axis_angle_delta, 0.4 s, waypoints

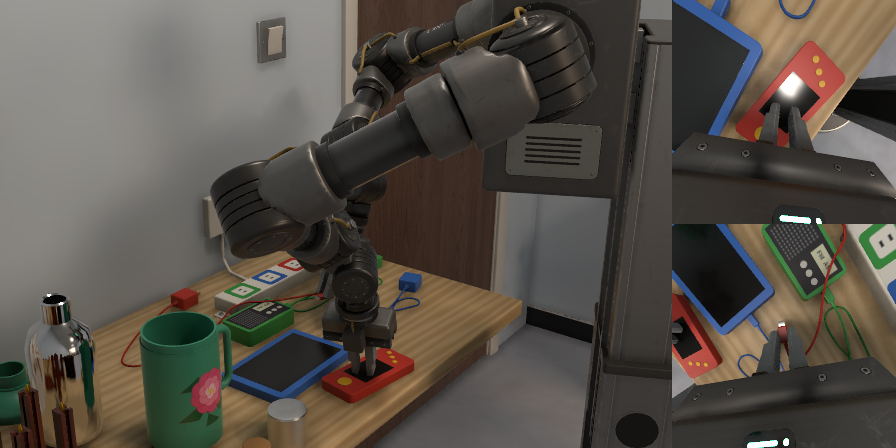R 412 -166 76, 26 22 -94, 65 -76 0, 12. L 312 19 32, -2 -31 -95, -100 9 0, 14. Base. Camera 95 1351 811, 18 -91 -36, -98 -19 0

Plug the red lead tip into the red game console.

right position: 0.4 0.8 0.0; rotation: 0.05 -0.03 1.00 0.8; gripper: 0.0
left position: 0.6 1.5 -0.9; rotation: -0.05 0.01 1.00 2.6
base: -0.6 0.0 -1.5
